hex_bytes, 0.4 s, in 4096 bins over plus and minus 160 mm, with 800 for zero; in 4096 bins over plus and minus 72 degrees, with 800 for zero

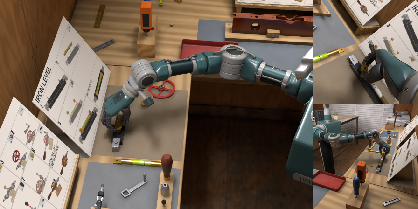R -151 1366 1160, 0 100 0, -94 0 -35, 26, tips 13 26 125, 25 67 126, 6 68 126, -10 41 58, -22 40 53. Base. Camera 1426, -1 74 68, 100 1 0

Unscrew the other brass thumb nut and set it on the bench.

8068098037FD7FDCCDCB58238478007F28008008017DC7FF8027F286E8097F6860800800800
